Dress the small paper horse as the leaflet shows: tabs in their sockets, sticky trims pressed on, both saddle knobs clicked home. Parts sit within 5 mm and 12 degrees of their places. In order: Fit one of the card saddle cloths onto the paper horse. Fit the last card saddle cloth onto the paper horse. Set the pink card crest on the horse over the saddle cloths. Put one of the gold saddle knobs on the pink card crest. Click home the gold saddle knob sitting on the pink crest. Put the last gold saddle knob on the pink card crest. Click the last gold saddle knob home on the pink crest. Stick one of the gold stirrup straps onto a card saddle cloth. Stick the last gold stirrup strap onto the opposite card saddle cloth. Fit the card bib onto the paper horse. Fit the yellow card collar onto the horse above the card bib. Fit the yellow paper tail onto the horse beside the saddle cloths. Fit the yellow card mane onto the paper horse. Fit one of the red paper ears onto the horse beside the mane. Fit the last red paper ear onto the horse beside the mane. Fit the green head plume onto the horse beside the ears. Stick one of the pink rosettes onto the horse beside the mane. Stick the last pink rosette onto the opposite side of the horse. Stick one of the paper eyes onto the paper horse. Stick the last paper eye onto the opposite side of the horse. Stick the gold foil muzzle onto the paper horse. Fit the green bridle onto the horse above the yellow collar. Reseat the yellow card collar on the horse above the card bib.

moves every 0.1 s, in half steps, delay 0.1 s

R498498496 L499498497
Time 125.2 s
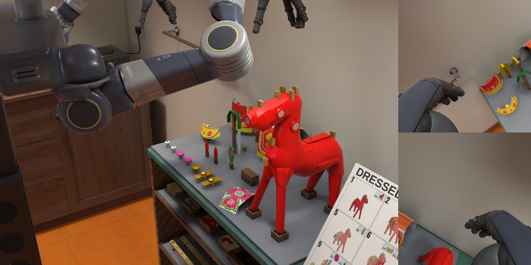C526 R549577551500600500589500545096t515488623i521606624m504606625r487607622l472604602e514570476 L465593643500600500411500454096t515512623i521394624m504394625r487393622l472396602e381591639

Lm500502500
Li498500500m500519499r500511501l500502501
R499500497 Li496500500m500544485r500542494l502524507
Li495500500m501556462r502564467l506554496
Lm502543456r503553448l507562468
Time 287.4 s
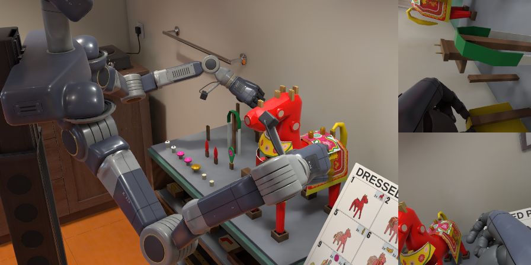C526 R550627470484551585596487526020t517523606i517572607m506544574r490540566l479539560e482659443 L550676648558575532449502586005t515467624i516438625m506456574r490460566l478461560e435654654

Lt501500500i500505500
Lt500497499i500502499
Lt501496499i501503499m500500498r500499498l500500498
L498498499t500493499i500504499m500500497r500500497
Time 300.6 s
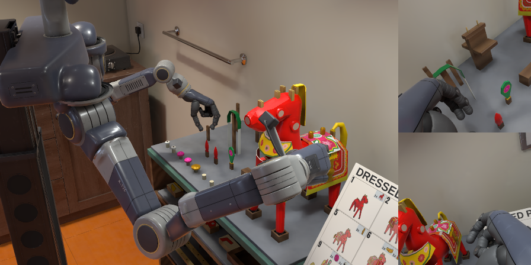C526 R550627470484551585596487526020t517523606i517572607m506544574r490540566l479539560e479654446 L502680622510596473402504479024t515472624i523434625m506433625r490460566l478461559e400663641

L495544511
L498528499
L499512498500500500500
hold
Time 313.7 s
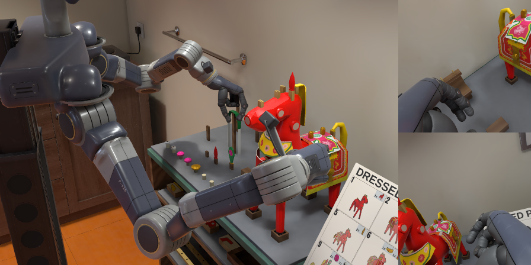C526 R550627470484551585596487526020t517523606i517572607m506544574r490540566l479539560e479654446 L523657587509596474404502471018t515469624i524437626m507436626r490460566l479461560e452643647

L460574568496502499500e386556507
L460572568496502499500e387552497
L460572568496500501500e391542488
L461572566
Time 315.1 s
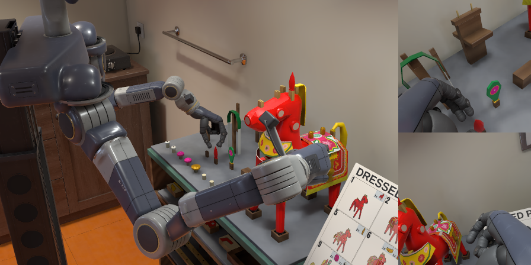C526 R550627470484551585596487526020t517523606i517572607m506544574r490540566l479539560e479654446 L509691612509595469404500473018t515469624i524437626m507436626r490460566l479461560e405663642

L499500498
hold
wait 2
L499510496t500503500i499497500m499497500
L500524492500498500500
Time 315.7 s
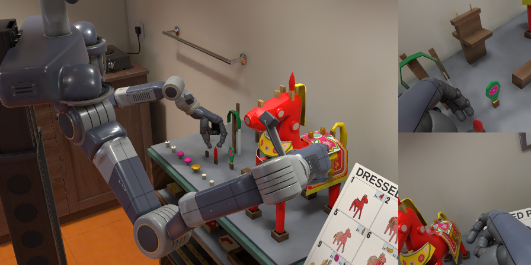C526 R550627470484551585596487526020t517523606i517572607m506544574r490540566l479539560e479654446 L509691612509595469404500473018t515469624i524437626m507436626r490460566l479461560e405664642

L501528490e500508492
L501528490i500499500
L500524494
L499518496
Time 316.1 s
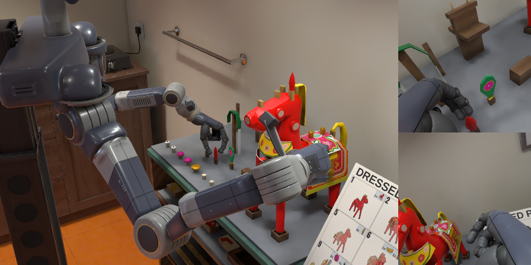C526 R550627470484551585596487526020t517523606i517572607m506544574r490540566l479539560e479654446 L510697610509595469404500472024t515472624i523434626m506433626r490460566l479461560e405665640

hold
hold
hold
Lt500495500i500506500m500506500
hold
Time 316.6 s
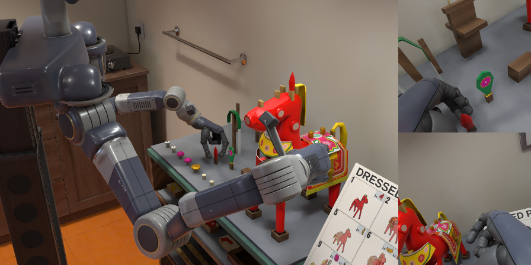C526 R550627470484551585596487526020t517523606i517572607m506544574r490540566l479539560e479654446 L510699609509595469404500472024t515472624i523434626m506433626r490460566l479461560e405666639

L498500499t500495500i500506500m500506500
Lt500496500i500506500m500506500
Lt500496500i500506500m500506500
Lt500496500i500506499m500506499
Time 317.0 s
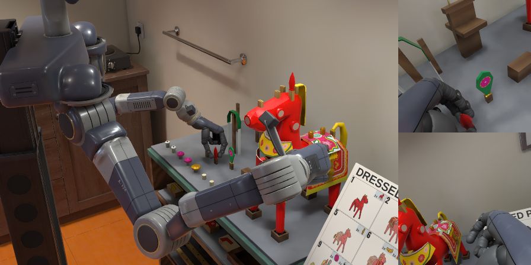C526 R550627470484551585596487526020t517523606i517572607m506544574r490540566l479539560e479654446 L510700609509595469404500472012t515467624i524440626m506440626r490460566l479461560e405666638

Lt500496500i500507499m500506499
Lt500498499i500502499m500501499
Lt501494498i499503499m500503499r500500499l500500499
Lt501490497m500504498r500500497l500500497
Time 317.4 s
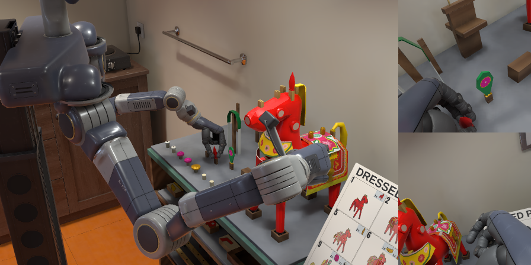C526 R550627470484551585596487526020t517523606i517572607m506544574r490540566l479539560e479654446 L510699609509595469404500472005t515465625i524446626m506445626r490460566l479461560e405666638

L498492499t501491497i499503499l501500497
L498482499i499505499m500505498r500500497
L498468499i499505498r500500497l501499498
L497452495l500500498
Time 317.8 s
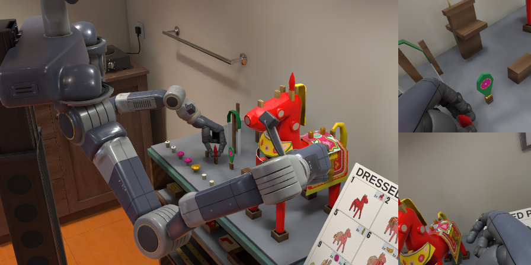C526 R550627470484551585596487526020t517523606i517572607m506544574r490540566l479539560e479654446 L510698609509595469404500472003t515463624i524445626m506445626r490460563l479461557e405666639

L499438481r500500497l500500498
L504426466r500500497l500500498e547482524
L509418453500502500500e568474530
L518414445i499504499r499499498l500499498e590468528
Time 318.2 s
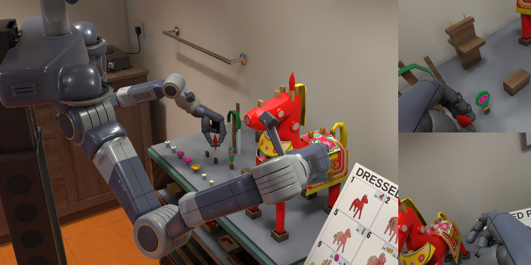C526 R550627470484551585596487526020t517523606i517572607m506544574r490540566l479539560e479654446 L510685605509595469404500472003t515464624i524446625m506445626r491460559l479460554e411663643

L525414441e604462521
L530416440e610452515
L533418441r500499499l500499498
L535420441
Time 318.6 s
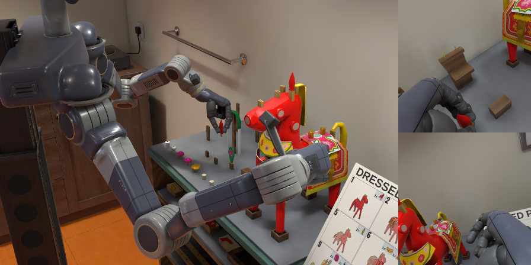C526 R550627470484551585596487526020t517523606i517572607m506544574r490540566l479539560e479654446 L516666592509595469404500473003t515463624i524446626m506445626r490459558l478459552e433655648

L538420440
L538420438501502498500r500499499e600432477
L538420438e592428470
L538420440e584432461
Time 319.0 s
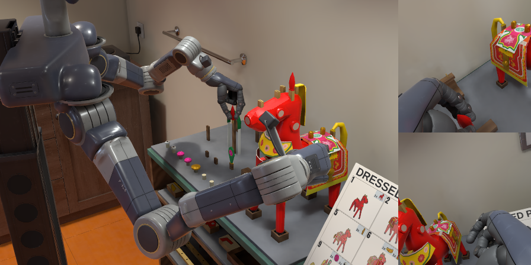C526 R550627470484551585596487526020t517523606i517572607m506544574r490540566l479539560e479654446 L524649579509595469404500473003t515463624i524446626m506445626r490458557l478459551e457641644

L536422440e575432455
L536422440
L536420440
L536422438
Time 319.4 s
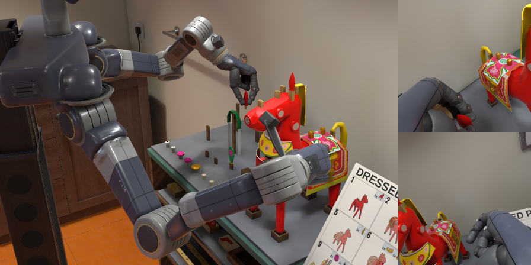C526 R550627470484551585596487526020t517523606i517572607m506544574r490540566l479539560e479654446 L533631565509595469404500473003t515463624i524446626m506445626r490458556l478458551e474625634

L537424436500498500500
L535426435e539430428
L534428433e528432429
L534432431499498498500e522436423
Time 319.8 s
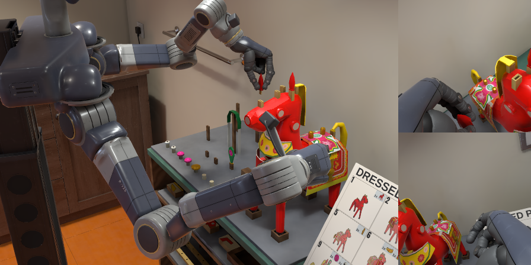C526 R550628470484551585596487526020t517523606i517572607m506544574r490540566l479539560e479654446 L542615551508595469404500473003t515463624i524446626m506445626r490458556l478458551e485610618

L532442432
L529454435
L523470448
L513492468498500499500
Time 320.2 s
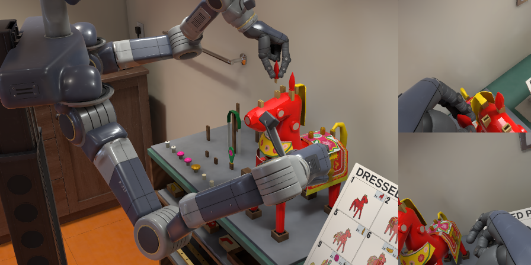C526 R550628470484551585596487526020t517523606i517572607m506544574r490540566l479539560e479654446 L548603537509595469404500472003t515463624i524446626m506445626r490458556l478458551e488598601

L504502485
hold
L498500501
hold
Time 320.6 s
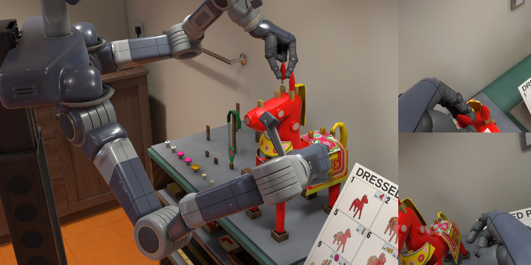C526 R550627470484551585596487526020t517523606i517572607m506544574r490540566l479539560e479654446 L552601530509595469404500472003t515463624i524446626m506445626r490458556l478458551e488596596

hold
L496500499507502498500
L496500499512502495500
L496498499514502496500
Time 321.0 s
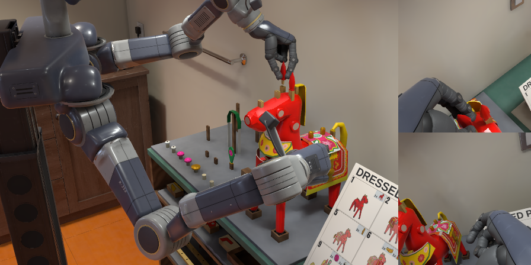C526 R550628470484551585596487526020t517523606i517572607m506544574r490540566l479539560e479654446 L552601530510595472404502473003t515463624i524446626m506445626r490458556l478458551e488596596

L498500499514504496500
hold
hold
L497504503502500501500
